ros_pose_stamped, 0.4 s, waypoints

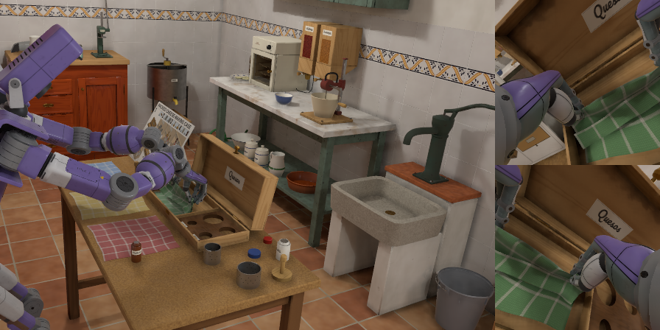R 681 -81 57, 0 0 -100, 100 2 0, 0, tips 15 31 123, 21 44 124, 7 45 124, -13 47 122. L 680 94 57, 1 0 -100, -100 -2 -1, 0, tips 14 -31 124, 21 -46 124, 4 -47 125, -12 -47 121. Base. Camera -63 -1680 877, 48 80 -35, 87 -49 8
right_pose: {position: {x: 0.6808, y: -0.0811, z: 0.0573}, orientation: {x: -0.700, y: -0.714, z: -0.001, w: 0.001}}
right_gripper: {position: 0.0000}
right_thumb: {thumb_x: 0.0151, thumb_y: 0.0309, thumb_z: 0.1234}
right_index: {index_x: 0.0210, index_y: 0.0444, index_z: 0.1236}
right_middle: {middle_x: 0.0066, middle_y: 0.0446, middle_z: 0.1240}
right_ring: {ring_x: -0.0127, ring_y: 0.0470, ring_z: 0.1218}
left_pose: {position: {x: 0.6805, y: 0.0945, z: 0.0575}, orientation: {x: -0.714, y: 0.700, z: -0.001, w: 0.003}}
left_gripper: {position: 0.0001}
left_thumb: {thumb_x: 0.0141, thumb_y: -0.0315, thumb_z: 0.1237}
left_index: {index_x: 0.0206, index_y: -0.0459, index_z: 0.1241}
left_middle: {middle_x: 0.0037, middle_y: -0.0472, middle_z: 0.1254}
left_ring: {ring_x: -0.0123, ring_y: -0.0468, ring_z: 0.1212}
base: {forward: 0.0000, left: 0.0000, turn_left: 0.000}

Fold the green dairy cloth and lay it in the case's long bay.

right_pose: {position: {x: 0.6808, y: -0.0811, z: 0.0583}, orientation: {x: -0.700, y: -0.714, z: 0.000, w: 0.002}}
right_thumb: {thumb_x: 0.0189, thumb_y: 0.0596, thumb_z: 0.1120}
right_index: {index_x: 0.0182, index_y: 0.0285, index_z: 0.1149}
right_middle: {middle_x: 0.0050, middle_y: 0.0379, middle_z: 0.1201}
right_ring: {ring_x: -0.0127, ring_y: 0.0476, ring_z: 0.1215}
left_pose: {position: {x: 0.6798, y: 0.0947, z: 0.0587}, orientation: {x: -0.714, y: 0.700, z: -0.001, w: 0.003}}
left_gripper: {position: 0.0000}
left_thumb: {thumb_x: 0.0183, thumb_y: -0.0629, thumb_z: 0.1106}
left_index: {index_x: 0.0188, index_y: -0.0288, index_z: 0.1154}
left_middle: {middle_x: 0.0047, middle_y: -0.0367, middle_z: 0.1195}
left_ring: {ring_x: -0.0123, ring_y: -0.0475, ring_z: 0.1211}
base: {forward: 0.0000, left: -0.0002, turn_left: 0.000}
